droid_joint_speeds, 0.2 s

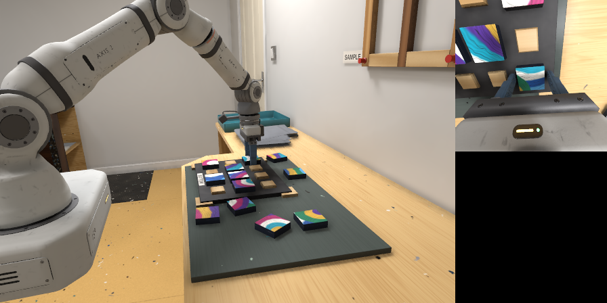R joints -35 55 77 0 48 39, 595 371 838, 0 0 -100, 8 100 0, 66. Torso joints 509. Base. Camera 311 -566 1156, 21 94 -28, 97 -23 -6

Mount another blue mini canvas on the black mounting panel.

[0.00, -0.11, 0.01, 0.00, 0.10, -0.03, 0.40, 0.000, 0.000, 0.000, 0.00]
